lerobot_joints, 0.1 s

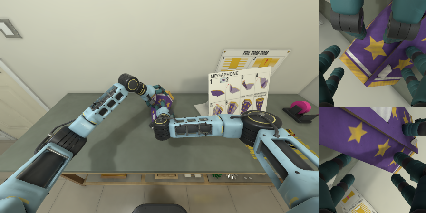R joints 78 20 -100 104 9 -89 61, 577 -33 93, 91 -11 -40, 38 61 69, 58, tips 18 -37 131, 19 37 131, -19 37 131, -19 -37 131. L joints 60 21 -48 82 62 -68 -22, 628 10 130, 42 -55 -72, -24 69 -68, 90, tips 19 53 131, 19 -53 131, -19 -53 131, -19 53 131. Torso joints 578. Base. Head 0 43. Camera 136 1 523, 73 0 -68, 0 -100 0
{"right_j1.pos": 78.1, "right_j2.pos": 20.1, "right_j3.pos": -100.2, "right_j4.pos": 104.4, "right_j5.pos": 9.1, "right_j6.pos": -89.0, "right_j7.pos": 60.5, "right_grip.pos": 52, "right_thumb_x.pos": 18.1, "right_thumb_y.pos": -37.2, "right_thumb_z.pos": 131.1, "right_index_x.pos": 18.6, "right_index_y.pos": 36.6, "right_index_z.pos": 130.8, "right_middle_x.pos": -18.6, "right_middle_y.pos": 36.6, "right_middle_z.pos": 130.7, "right_ring_x.pos": -18.6, "right_ring_y.pos": -36.7, "right_ring_z.pos": 130.9, "left_j1.pos": 60.1, "left_j2.pos": 20.8, "left_j3.pos": -48.3, "left_j4.pos": 81.6, "left_j5.pos": 62.3, "left_j6.pos": -68.2, "left_j7.pos": -22.4, "left_grip.pos": 81, "left_thumb_x.pos": 18.5, "left_thumb_y.pos": 53.4, "left_thumb_z.pos": 131.5, "left_index_x.pos": 18.6, "left_index_y.pos": -52.8, "left_index_z.pos": 131.3, "left_middle_x.pos": -18.6, "left_middle_y.pos": -52.8, "left_middle_z.pos": 131.3, "left_ring_x.pos": -18.6, "left_ring_y.pos": 53.2, "left_ring_z.pos": 131.3, "t1.pos": 577.5, "forward.pos": 0.0, "left.pos": 0.0, "turn_left.pos": 0.0, "pan.pos": 0.0, "tilt.pos": 43.0}

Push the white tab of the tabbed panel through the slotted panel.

{"right_j1.pos": 78.1, "right_j2.pos": 20.3, "right_j3.pos": -100.1, "right_j4.pos": 104.6, "right_j5.pos": 9.1, "right_j6.pos": -89.0, "right_j7.pos": 60.6, "right_grip.pos": 49, "right_thumb_x.pos": 18.4, "right_thumb_y.pos": -34.9, "right_thumb_z.pos": 131.0, "right_index_x.pos": 18.6, "right_index_y.pos": 36.2, "right_index_z.pos": 130.7, "right_middle_x.pos": -18.6, "right_middle_y.pos": 37.0, "right_middle_z.pos": 130.7, "right_ring_x.pos": -18.6, "right_ring_y.pos": -37.1, "right_ring_z.pos": 130.9, "left_j1.pos": 59.5, "left_j2.pos": 21.1, "left_j3.pos": -48.1, "left_j4.pos": 82.2, "left_j5.pos": 62.2, "left_j6.pos": -67.4, "left_j7.pos": -22.1, "left_grip.pos": 79, "left_thumb_x.pos": 19.5, "left_thumb_y.pos": 51.4, "left_thumb_z.pos": 131.4, "left_index_x.pos": 18.6, "left_index_y.pos": -53.0, "left_index_z.pos": 131.2, "left_middle_x.pos": -18.6, "left_middle_y.pos": -53.1, "left_middle_z.pos": 131.3, "left_ring_x.pos": -18.6, "left_ring_y.pos": 53.5, "left_ring_z.pos": 131.3, "t1.pos": 577.3, "forward.pos": 0.0, "left.pos": 0.0, "turn_left.pos": 0.0, "pan.pos": 0.0, "tilt.pos": 43.0}
